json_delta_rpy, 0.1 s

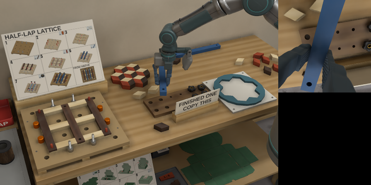R 474 475 141, 0 -1 -100, -43 -90 1, 29. Base. Camera -663 1147 1077, 72 -34 -60, -41 -91 2

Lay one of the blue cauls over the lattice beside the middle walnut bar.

{"arm": {"position": {"x": -12.2, "y": 25.7, "z": -0.3}, "rotation": {"roll": 0.0, "pitch": 0.0, "yaw": 3.1}, "grip": 0.00}}
